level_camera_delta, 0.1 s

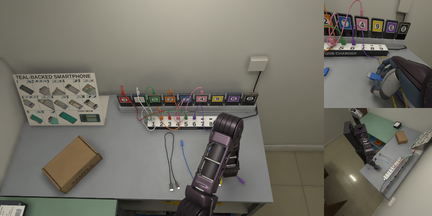R 144 1216 486, -47 84 28, 52 0 86, 5, tips 15 26 90, 18 50 92, 6 37 55, -8 34 50, -18 33 45. Base. Camera 1240, -7 85 52, 100 8 0

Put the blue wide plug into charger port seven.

R499500500500500500495t501512494i499487493m500500499r500500499l500500499 B493498510
